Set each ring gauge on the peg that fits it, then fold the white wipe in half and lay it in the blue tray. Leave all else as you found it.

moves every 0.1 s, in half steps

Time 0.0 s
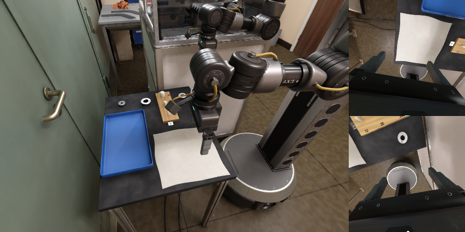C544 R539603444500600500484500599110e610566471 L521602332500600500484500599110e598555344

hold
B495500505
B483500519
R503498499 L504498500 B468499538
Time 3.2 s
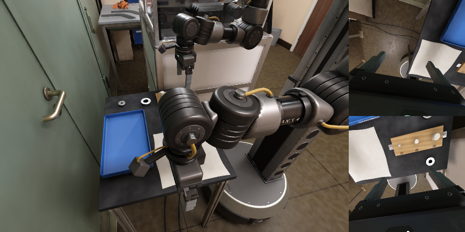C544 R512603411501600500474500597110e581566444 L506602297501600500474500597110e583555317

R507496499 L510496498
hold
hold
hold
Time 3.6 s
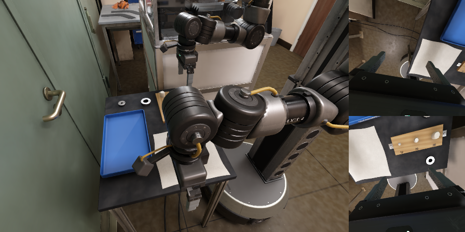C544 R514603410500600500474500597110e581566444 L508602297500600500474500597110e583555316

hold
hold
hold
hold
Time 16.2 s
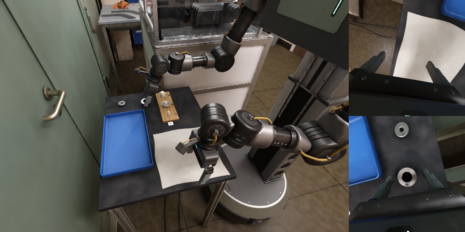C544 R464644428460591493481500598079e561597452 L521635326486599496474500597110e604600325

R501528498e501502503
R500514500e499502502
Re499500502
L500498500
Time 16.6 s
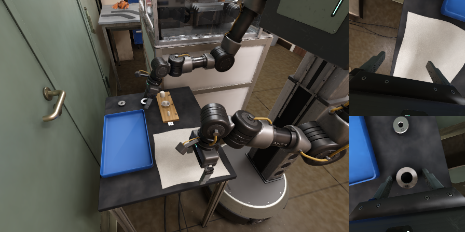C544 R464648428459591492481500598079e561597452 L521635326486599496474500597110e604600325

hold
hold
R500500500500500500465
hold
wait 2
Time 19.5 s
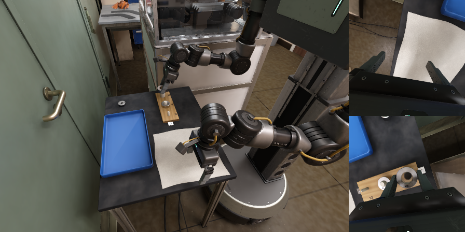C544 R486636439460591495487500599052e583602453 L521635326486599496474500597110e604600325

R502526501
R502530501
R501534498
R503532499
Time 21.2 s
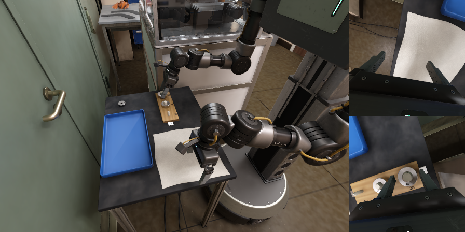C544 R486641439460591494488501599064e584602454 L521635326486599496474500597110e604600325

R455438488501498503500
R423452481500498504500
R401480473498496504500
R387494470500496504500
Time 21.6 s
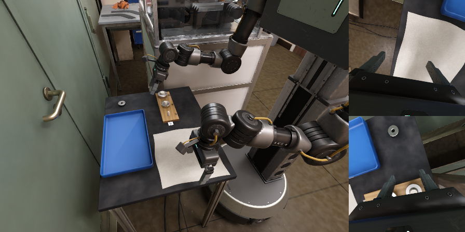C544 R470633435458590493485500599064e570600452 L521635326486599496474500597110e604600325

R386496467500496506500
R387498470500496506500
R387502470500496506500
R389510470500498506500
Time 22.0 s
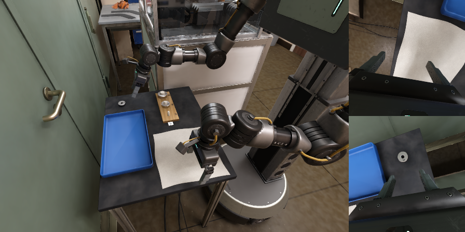C544 R447633429454589493483499598064e550592450 L521635326486599496474500597110e604600325

R399520472
R422522478
R450518485
R477510492
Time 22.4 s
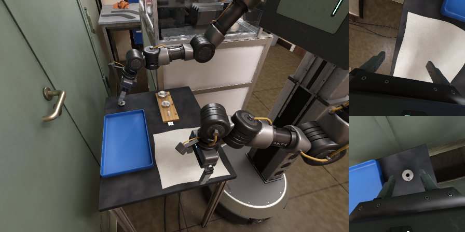C544 R433637425454588492483499599064e535582447 L521635326486599496474500597110e604600325

R493504497
hold
R500500500
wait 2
R500512500
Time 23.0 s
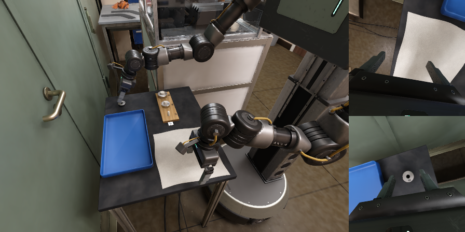C544 R432637425453588492483499598064e533582447 L521635326486599496474500597110e604600325

R501526498499498502500
R501542498
R500548500
R500542500
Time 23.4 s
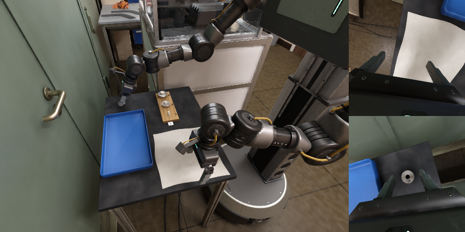C544 R432644425453588492482500598064e533581446 L521635326486599496474500597110e604600325

R500528500
R501514498
hold
hold
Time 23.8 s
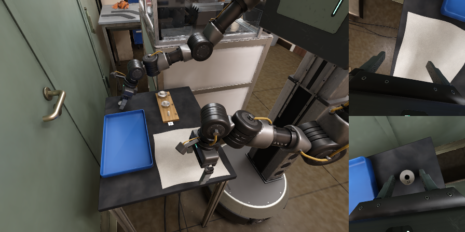C544 R432648425453588492482500598064e532580446 L521635326486599496474500597110e604600325

hold
R500500500500500500465
hold
hold
hold
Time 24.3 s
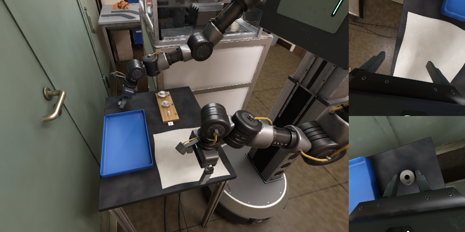C544 R432648425453588492482500598037e532580446 L521635326486599496474500597110e604600325

R502498501
hold
R500490500
R498474499
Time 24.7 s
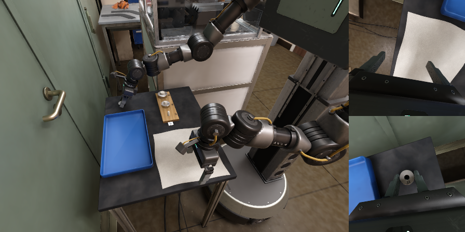C544 R432648425453588492482500598037e532580446 L521635326486599496474500597110e604600325

R505448498
R520420493500498500500
R548422483498494499500
R580448471498488499500
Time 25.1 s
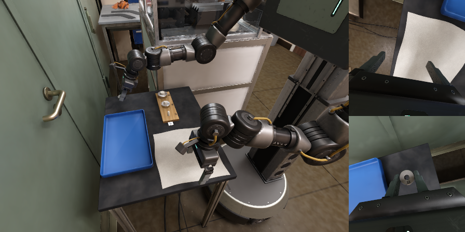C544 R436635423453588490480500598037e538585447 L521635326486599496474500597110e604600325

R603480461500486500500
R612496456500484500500
R615502455500484500500
R614502457500484500500
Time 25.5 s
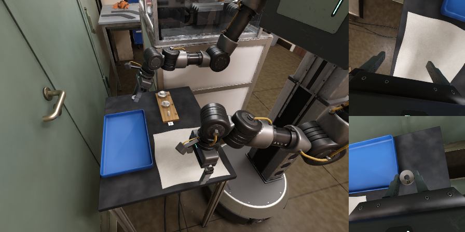C544 R457632415454587486470500596037e556595446 L521635326486599496474500597110e604600325

R615502455501484498500
R615502455501484498500
R614504457500484500500
R613504459498484499500
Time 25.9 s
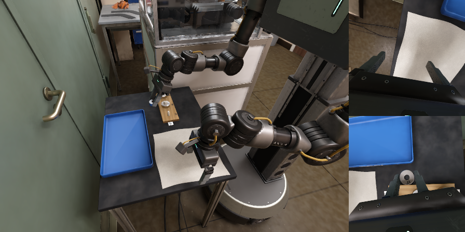C544 R479632407456588481460500592037e573600448 L521635326486599496474500597110e604600325

R598502463498484499500
R571500471
R542502483501494498500
R518502493
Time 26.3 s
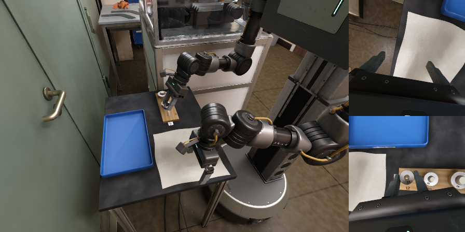C544 R494632401457588478454500589037e583602452 L521635326486599496474500597110e604600325

hold
hold
R500500500
hold
hold
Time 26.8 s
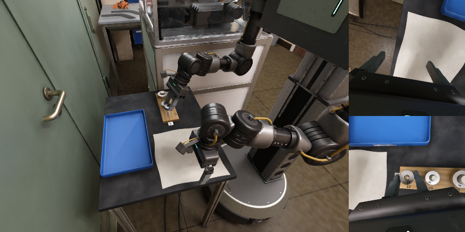C544 R495633401458588477453500588037e583602451 L521635326486599496474500597110e604600325

hold
R501510503
R503522503
R505530504
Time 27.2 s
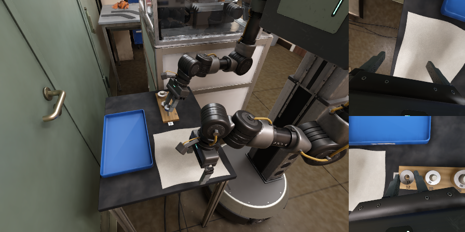C544 R495635401458588478453500588037e584602452 L521635326486599496474500597110e604600325

R504530502
R502532501
R500534500
R504534502
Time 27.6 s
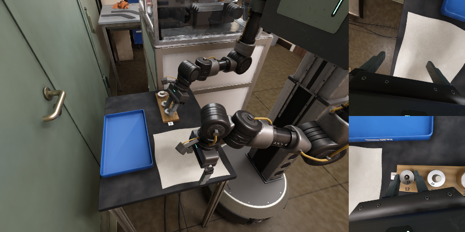C544 R495642401458588477453500588037e584602455 L521635326486599496474500597110e604600325

R504526502500500500512
R504514502
hold
hold
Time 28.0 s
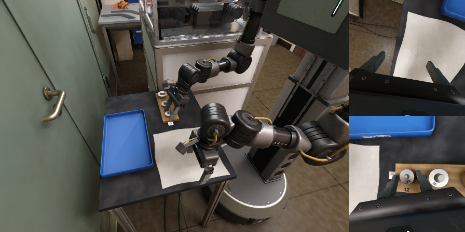C544 R496644401458588477453500588049e584602456 L521635326486599496474500597110e604600325

hold
hold
R500484500 L500500500499512502460
R500466500500498500500 L500502500497524501460
R502448494503492499500 L500504500495532502460
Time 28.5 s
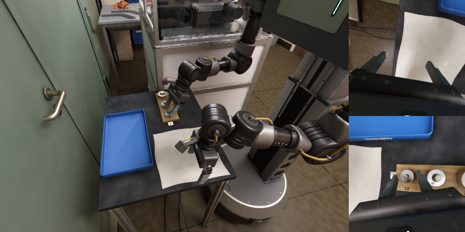C544 R496640401458588477452500588049e584602455 L521636326485599496484501599100e605600326

R505444487505486498500 L498504499495534502460
R503460488505490498500 L498502499497524503460
Re507500473 L500500500499512502460
R500498500 L500500500500502500469
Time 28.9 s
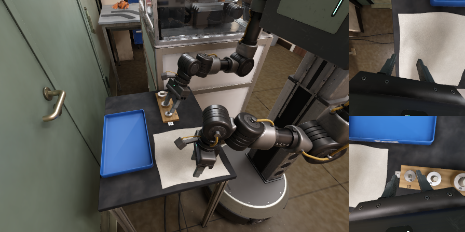C544 R496634400460589477448499585049e584602449 L521636326483598497498503600054e606600327

Re514500478
L500500500
Re508498477
Re503498477
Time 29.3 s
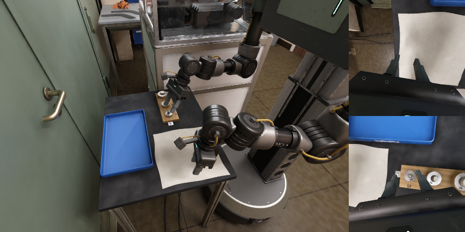C544 R496634400460589476447499585049e587602444 L521636326483599497498503600038e606600327

Re502498470
Re496498474
Re495496472
R502500496503496499489e490496476 L500500500500504500500
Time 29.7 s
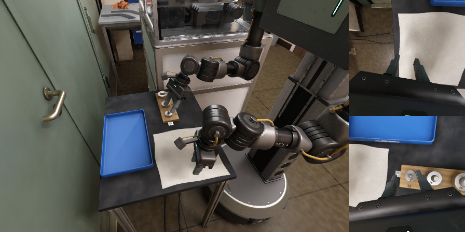C544 R496634400460589476447499585049e587601437 L521636326483599497498503600038e606600327

R506498485508484497500e477500499 L500500500497518501500
R512498477513470495500e464502519 L499502502495532502500
R515500474514464493500e462502528 L499504502495540502500
R516502472514464493500e468500519 L499504502495542502500
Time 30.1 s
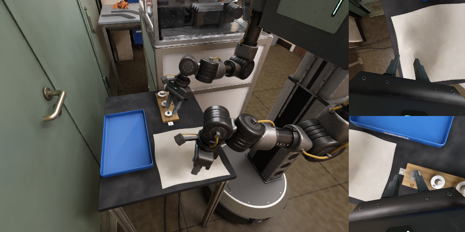C544 R498634396467591476434495575038e581601439 L521636326482598498516505599038e606601328

R516502472514464493500 L500504500495542502500
R516500472513464495500 L498504499495540502500
R517502470513462495500 L500504500496540500500
R514502471514464493500 L500504500496540498500
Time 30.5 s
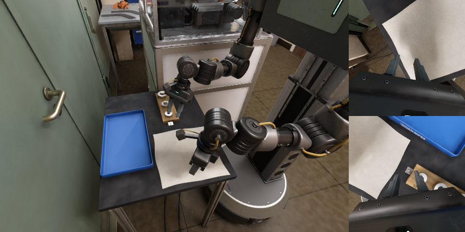C544 R502634389477595479415492553038e576600441 L521637326480598500546509588038e607601331

R516506472514464493500 L500504500495542496500
R515506474514464493500 L500504500495540496500
R516508472514462493500 L502504501495540496500
R514506471513462495500 L504506502496540494500
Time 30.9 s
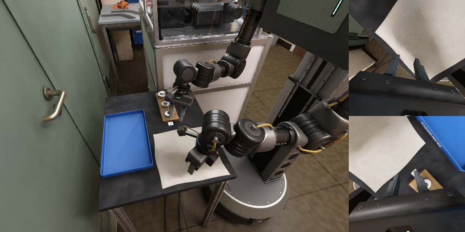C544 R504635385486598483406492532038e571599438 L521638326483599502566510574038e605600334

R516510472513464495500 L502506501495540491500
R516510472514464493500 L502506501496540490500
R514512473514464493500 L503506499496540490500
R515512474514464493500 L503504499496540490500
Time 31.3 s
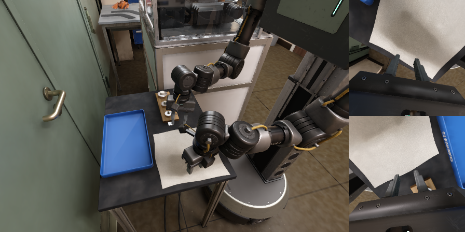C544 R508638378494599491400495503038e567597434 L521640326491600503587506549038e601599336

R515514474513464495500 L503506497494538489500
R515512474511466494500 L503504499494536489500
R512512477511468494500 L503504499496534490500
R509508484509476495500 L502504501497526492500
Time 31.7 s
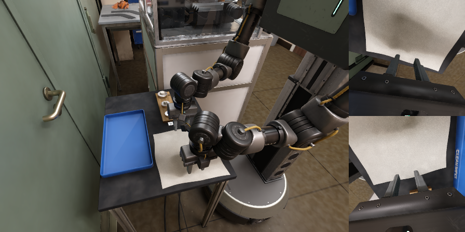C544 R510640374500600499402499480038e565595429 L522641326499600501596501527038e597598336

R506504492505486498500 L501502498498514495500
R502500496
hold
R500500500
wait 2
R500502500 L502502501
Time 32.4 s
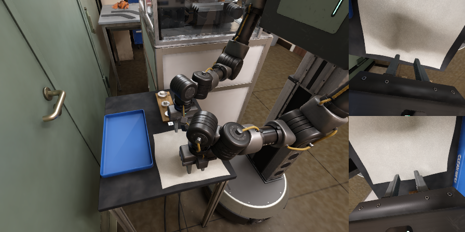C544 R511641373500600500403500477038e564595428 L522641326500600500597500523038e595597335

R500514500e498512499 L502512501e503514497
R500530500e498530499 L500530500e503532497
R500542500e497544501 L500542500e500544500
R500542500e497544501 L497542501e499544502
